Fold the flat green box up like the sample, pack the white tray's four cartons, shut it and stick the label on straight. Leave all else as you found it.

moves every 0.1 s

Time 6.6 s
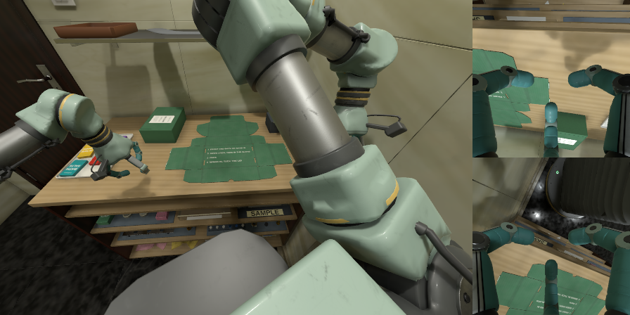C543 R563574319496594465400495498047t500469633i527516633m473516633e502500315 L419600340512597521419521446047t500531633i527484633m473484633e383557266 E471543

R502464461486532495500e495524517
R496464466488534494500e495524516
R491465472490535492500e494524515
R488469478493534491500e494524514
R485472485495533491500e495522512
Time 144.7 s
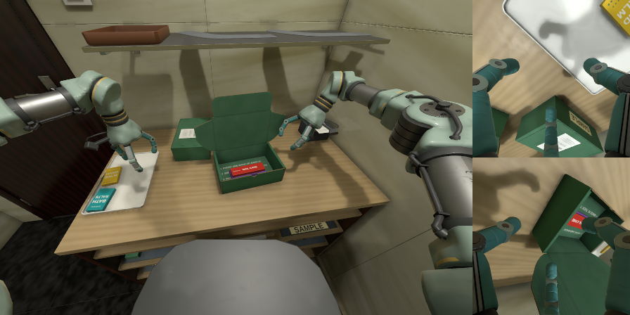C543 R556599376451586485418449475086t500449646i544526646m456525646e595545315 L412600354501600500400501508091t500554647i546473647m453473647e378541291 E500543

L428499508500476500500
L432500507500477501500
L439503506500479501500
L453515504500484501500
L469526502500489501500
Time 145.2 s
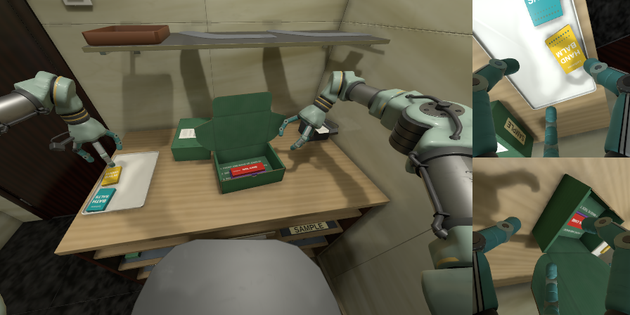C543 R556599376451586485418449475086t500449646i544526646m456525646e595545315 L381603357501600500404501473091t500554647i546473647m453473647e374544286 E500543

L486531501
L496528500
L501518499
L501507499501500500500
hold
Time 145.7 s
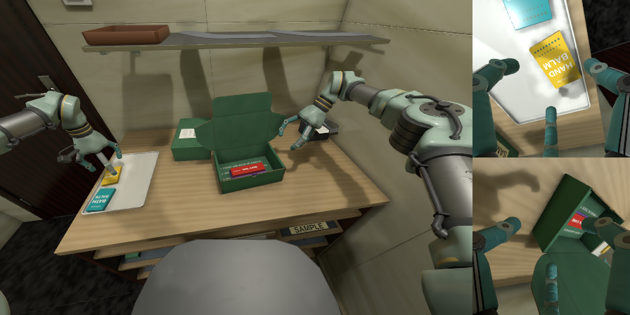C543 R556599376451586485418449475086t500449646i544526646m456525646e595545314 L377614358500600500405500468091t500554647i546473647m453473647e374550287 E500543

hold
hold
L502508499
L502518499
L502523498500501500500
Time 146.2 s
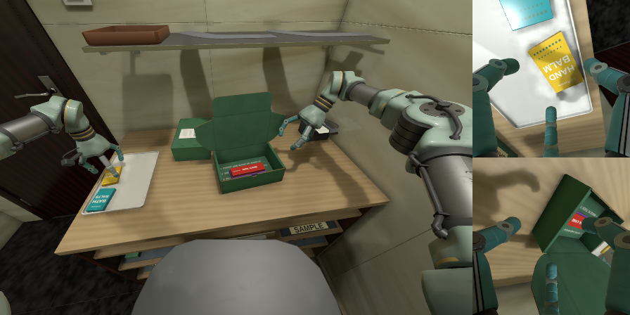C543 R556599376451586485418449475086t500449646i544526646m456525646e595545315 L377619358500600500405500469091t500554647i546473647m453473647e374551287 E500543

L502519499
L501515499
L502511499
L507506500
L512502502
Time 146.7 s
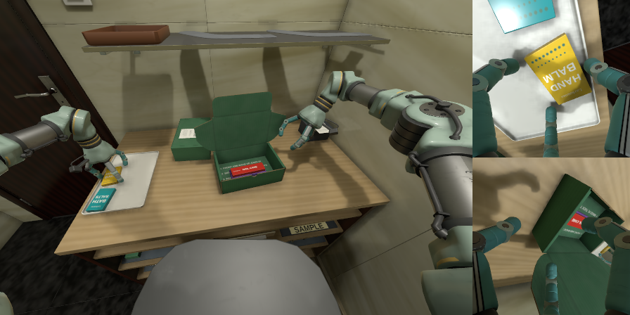C543 R556599376451586485418449475086t500449646i544526646m456525646e595545315 L378625358500600500405501469092t500554647i546473647m453473647e374555287 E500543

L514501503
L512502503
L507503501t500497500
L502503499500500500500
L500503498t500494500
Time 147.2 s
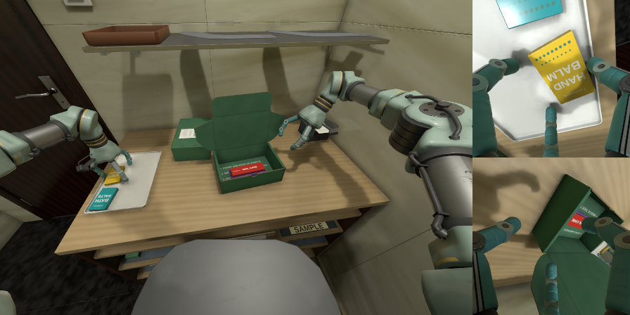C543 R556599376451586485418449475086t500449646i544526646m456525646e595545315 L381626359499600500405499469094t500558647i546473647m453473647e375556289 E500543

Lt500494500
Lt500493500
hold
Lt500493500
Lt500496500i497502500m503502500
Lt500498501i496502500m504503500
hold
Lt500499501i496503500m504502500
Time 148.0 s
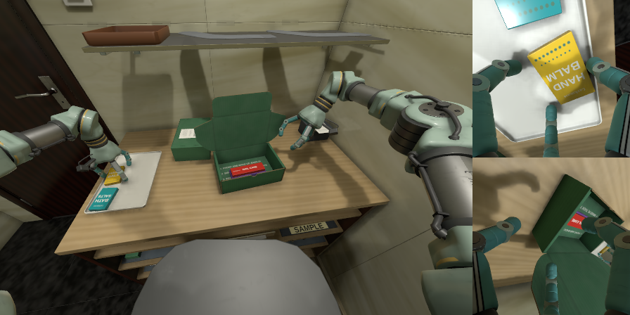C543 R556599376451586485418449475086t500449646i544526646m456525646e595545315 L381626359498600500405498469088t500557647i543475647m457475647e375556289 E500543

Li496503500m504502500
Lt500498500i496503500m504502500
L500502498i496502500m504503500
Li496502500m504503500
Li495502500m504503500
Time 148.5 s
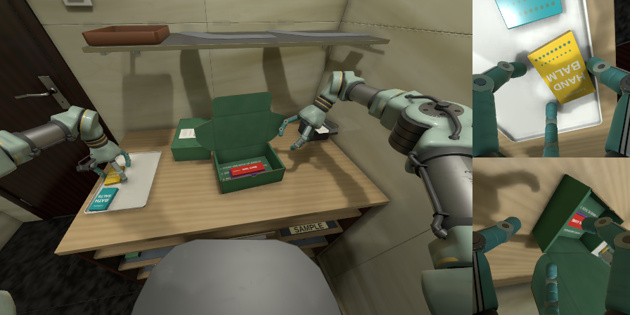C543 R556599376451586485418449475086t500449646i544526646m456525646e595545315 L381626359499600500405499469080t500558646i538478647m462478647e375556289 E500543

Li495503500m505502500
Li495503500m505502500
Li495503500m505502500
Li495503500m505503500
Li495503500m505503500
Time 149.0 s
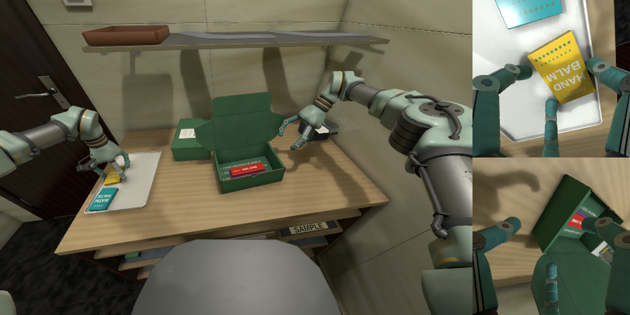C543 R556599376451586485418449475086t500449646i544526646m456525646e595545315 L381626359499600500405499469070t500558646i531482647m469482647e375556289 E500543

Li495503500m505503500
Li495503500m505503500
Li495503500m505503500
Li495503500m505503500
Li495503500m505503500
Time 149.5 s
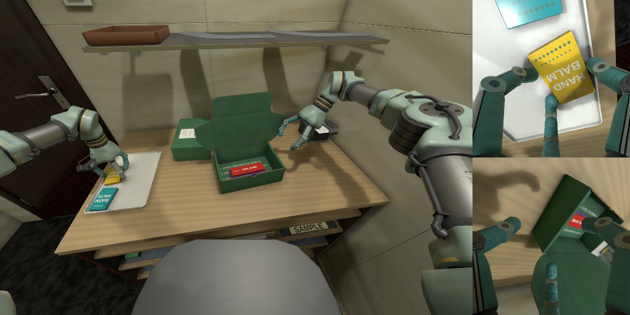C543 R556599376451586485418449475086t500449646i544526646m456525646e595545315 L381626359499600500405499469060t500558646i524486647m475485647e375556289 E500543

Li495503500m505503500
Li495503500m505503500
Li495503500m505503500
Li495503500m505503500
Li499500499m505503499
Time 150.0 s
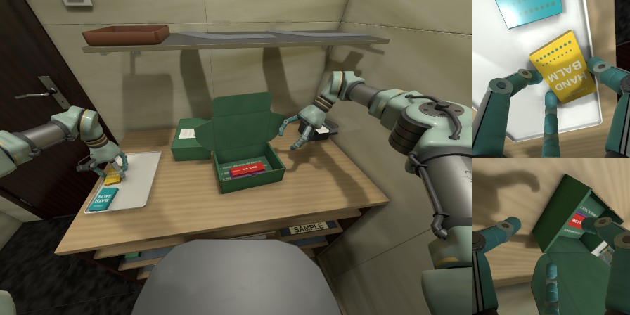C543 R556599376451586485418449475086t500449646i544526646m456525646e595545315 L381626359499600500405499469050t500558646i518489647m482489647e375556289 E500543

Li498501499m502501499
Lt500493500i495504497m504503497
Lt500490500i490506495m508506495
Li491506496m508506496
Li494504497m506505497
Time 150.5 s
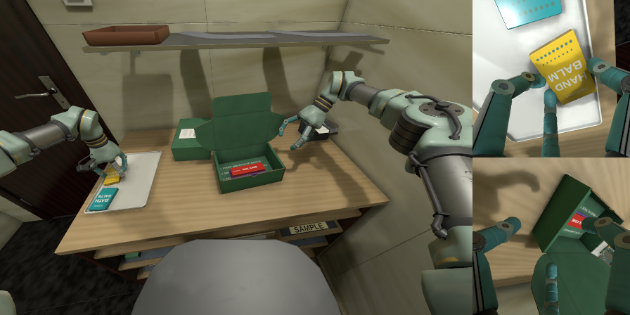C543 R556599376451586485418449475086t500449646i544526646m456525646e595545315 L381626359499600500405499469043t500557646i512491645m487491645e375556289 E500543

Li498504499m503504498
Lm502504499
L500498498i499504499m502505499
L500494498
L500486498
L501477499i499505499m501506498
L501466499
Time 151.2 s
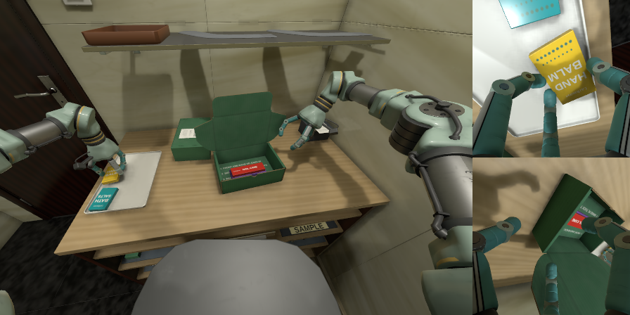C543 R556599376451586485418449475086t500449646i544526646m456525646e595545314 L382622359500600500405500469042t500557646i512491645m487491645e375554288 E500543

L501461498
L500470498
Li500505499
L501496499
hold
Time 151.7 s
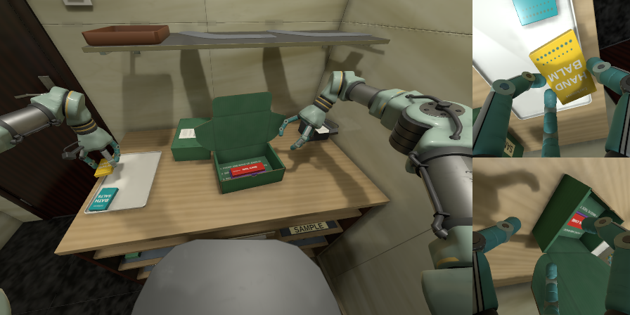C543 R556599376451586485418449475086t500449646i544526646m456525646e595545315 L381612359500600500405500469043t500557646i512491645m487491645e375549288 E500543

L501498499
L501495499i501505499m500506499
L503482498
L508468498
L527467495e506480505
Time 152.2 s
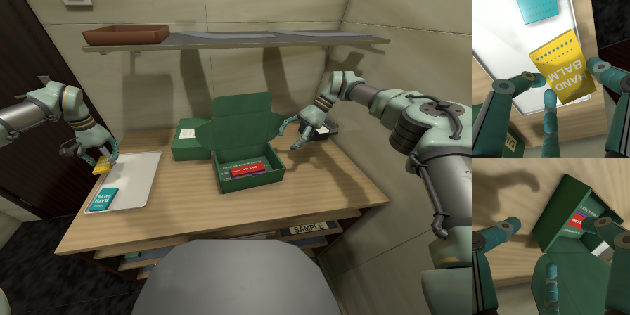C543 R556599376451586485418449475086t500449646i544526646m456525646e595545314 L383606359500600500405500469043t500557646i513491645m487491645e375546288 E500543

L548476492e507486507
L565488490499501500500e509493509
L571495489e512498514
L573498489500501500500
L573499489
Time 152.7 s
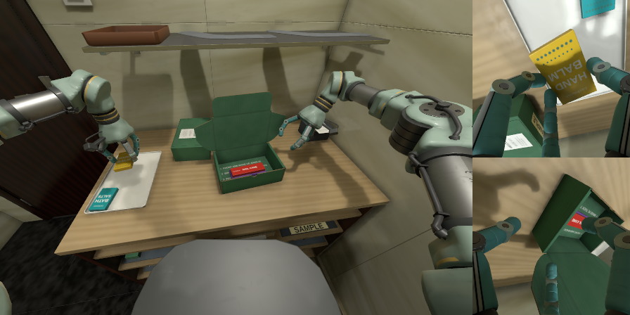C543 R556599376451586485418449475086t500449646i544526646m456525646e595545315 L410601355499600500405499470043t500557646i513491645m487491645e379542291 E500543

L573499489500501499500
L573498489
L573498489
L573499488500501500500
L572499488
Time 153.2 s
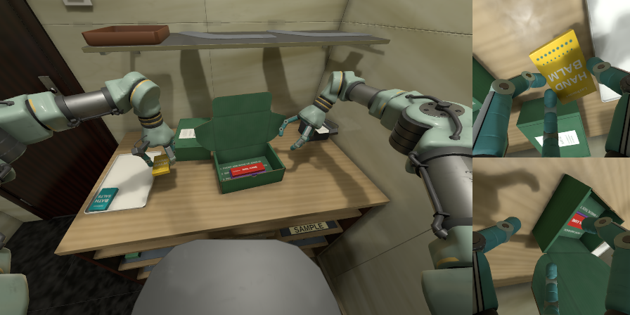C543 R556599376451586485418449475086t500449646i544526646m456525646e595545315 L445601350500600500404500471043t500557646i513491645m487491645e391542304 E500543

L572498490
L572498494500501499500
L572498499
L571499508
L570499516
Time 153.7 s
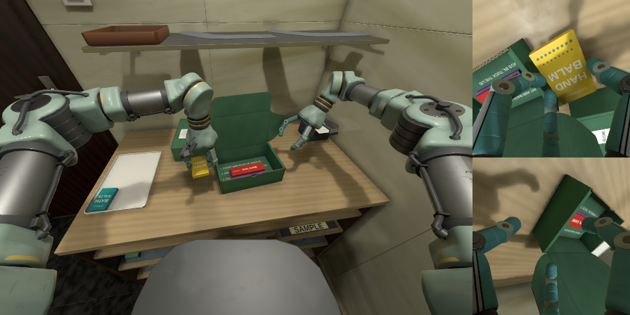C543 R556599376451586485418449475086t500449646i544526646m456525646e595545314 L475600348500600500404500472043t500557646i513491645m487491645e416543317 E500543

L568499522500501500500
L568499524
L567499525
L566499525501501499500
L558501522
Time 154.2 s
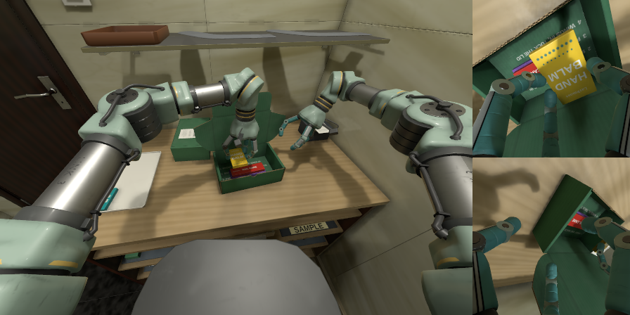C543 R556599376451586485418449475086t500449646i544526646m456525646e595545314 L511601361499600499404499473043t500557646i513491645m487491645e452543323 E500543

L551504519
L538513515
L525526510
L512535505
L503536501
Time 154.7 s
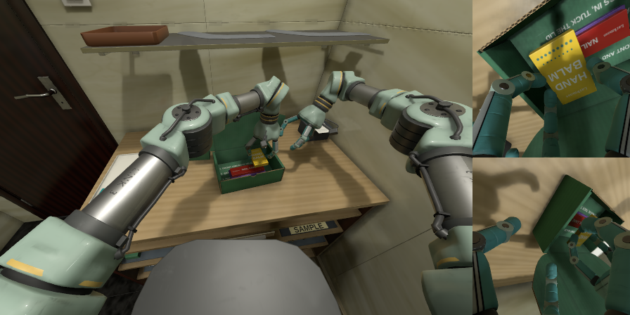C543 R556599376451586485418448475086t500449646i544526646m456525646e594545314 L528610367500600499403500474043t500557646i513491645m487491645e477550319 E500543

L499530499
L498523499
L498514498
hold
L498501497
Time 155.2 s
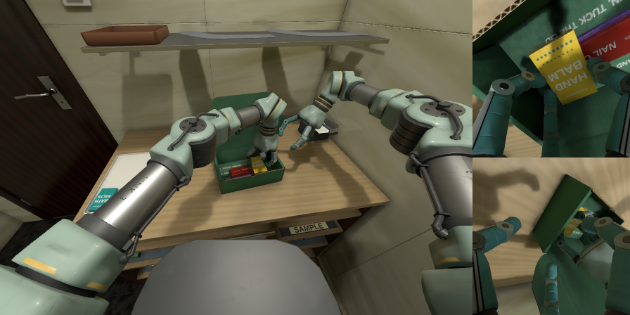C543 R556599376451586485418448475086t500449646i544526646m456525646e594545314 L529620368500600500403500474043t500557646i513491645m487491645e478556318 E500543

hold
hold
Lt500495500i500503500m500503500
Lt500501500i499500500m501500500
Lt500502500i501499500m499499500
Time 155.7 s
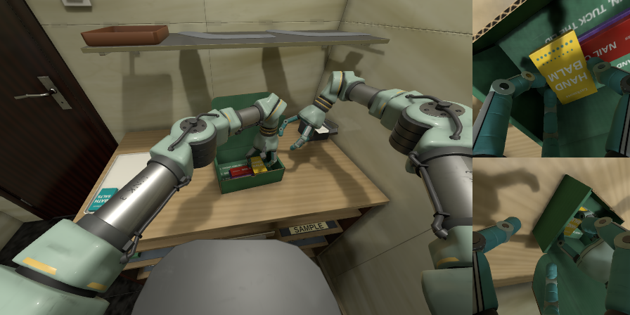C543 R556599376451586485418448475086t500449646i544526646m456525646e594545314 L529620368500600500403500474043t500557646i513491645m487491645e478556318 E500543

Lt500503500i503499500m497499500
L498499498t500503500i505498500m496498500
Lt500507500i513494500m487494500
Lt500510500i524487501m475487501
Lt500506500i527485501m473486501
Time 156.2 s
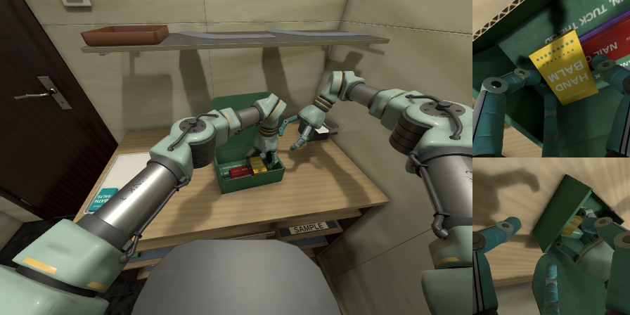C543 R556599376451586485418448475086t500449646i544526646m456525646e594545314 L529620368500600500403500474065t500566646i524485646m476485646e478556318 E500543

Lt500500501i521489501
Lt500495500m489494500
Lt500493500
Lt500493500i502499500
Lt500493500
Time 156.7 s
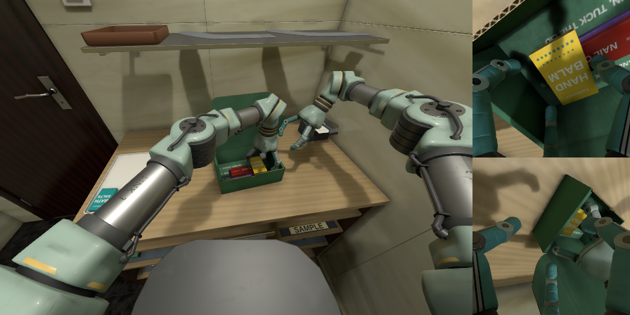C543 R556599376451586485418448475086t500449646i544526646m456525646e594545314 L529620368500600500403500474094t500563646i544474647m456474647e478556319 E500543

Lt500493500m499500500
L498492498t500493500
L498481498
L497466497500501500500
L495455495500502500500t500498500
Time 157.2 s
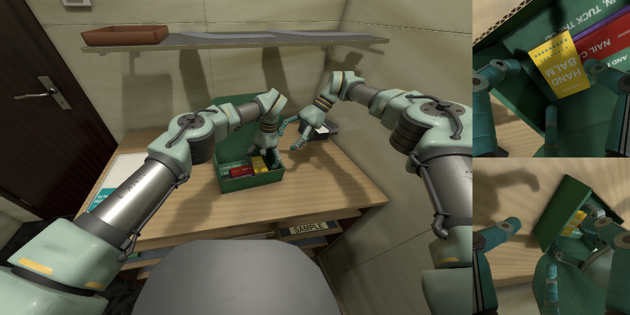C543 R556599376451586485418448475086t500449646i544526646m456525646e594545314 L529616368500600500403500474088t500554646i545474647m455474647e477552319 E500543

L485456492500505500500
L470468487500510500500
L457480483500514500500
L446489479500518500500
L439494475500521500500
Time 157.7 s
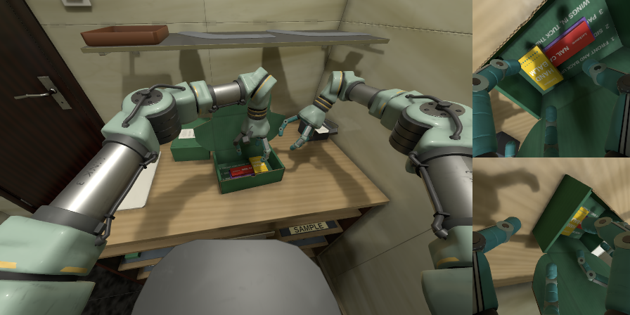C543 R556599376451586485418448475086t500449646i544526646m456525646e594545314 L515601362500600501400500491088t500552646i545474647m455474647e456542322 E500543

L433497472499523500500
L432499471499524500500
L431499472499524500500
L431499474499525501500
L430499476499524501500
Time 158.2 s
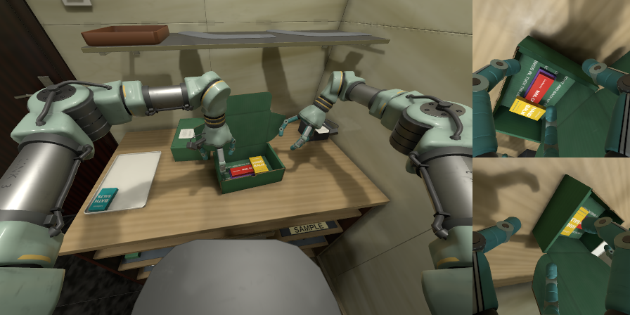C543 R556599376451586485418448475086t500449646i544526646m456525646e595545314 L483600350500600501404500530088t500552646i545474647m455474647e420539318 E500543

L429500479499524501500
L429499483500524500500
L428499486500524500500
L428499487499524500500
L428499488499524501500
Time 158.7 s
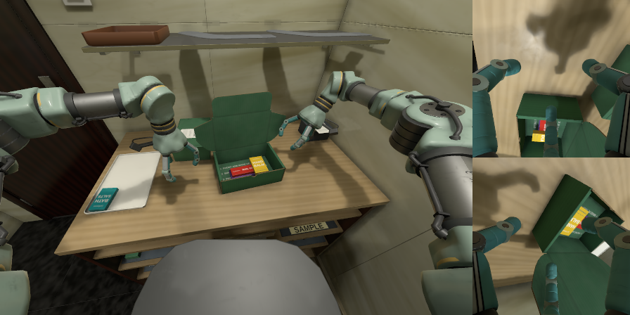C543 R556599376451586485418448475086t500449646i544526646m456525646e595545314 L450601343501600500423500564088t500552646i545474647m455474647e391538302 E500543

L429499488500524501500
L429498488500524501500
L428498488500525500500
L428499488500525500500
L429499488500524501500
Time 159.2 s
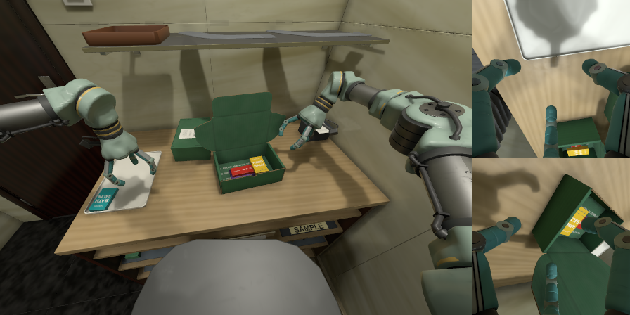C543 R556599376451586485418449475086t500449646i544526646m456525646e595545315 L419601338501600500451500587088t500552646i545474647m455474647e372539281 E500543

L430499488500524501500
L433500489500523501500
L438503489500522501500
L452513492500517501500
L467524494500512501500
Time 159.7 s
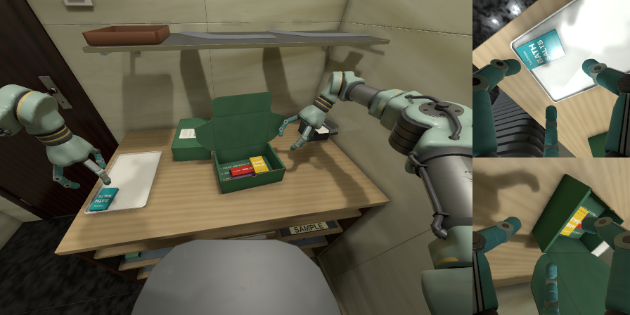C543 R556599376451586485418449475086t500449646i544526646m456525646e595545315 L385603333501600500487500599088t500552646i545474647m455474647e363543265 E500543

L483531496
L494529498
L500519499
L502508499
hold
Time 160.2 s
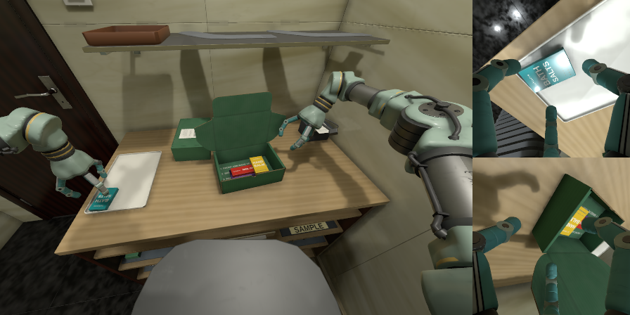C543 R556599376451586485418449475086t500449646i544526646m456525646e595545315 L381614332500600500493500600088t500552646i545474647m455474647e362547264 E500543

hold
hold
L503508501500501500500t500495500i496502500m504503500
L506517502500502500500
L506522501500502500500t500499500i499500500m501500500
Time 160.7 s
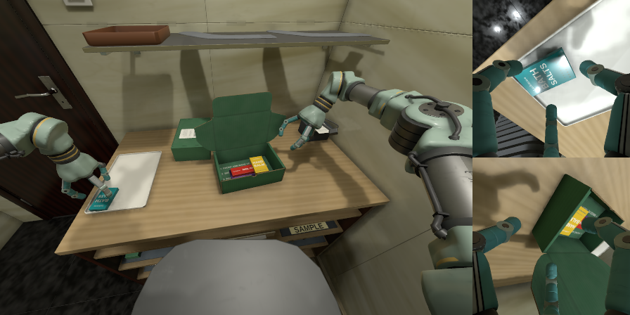C543 R556599376451586485418449475086t500449646i544526646m456525646e595545315 L382618333500600500494500600082t500549646i542475647m457476647e362548265 E500543

L505519500t500494499i492505499m508504499e503503508
L503515499t500499500i499501500m501500500
L503511499t500492499i491505499m509505499
L504506500t500501500i502499500m498499500
L506503500
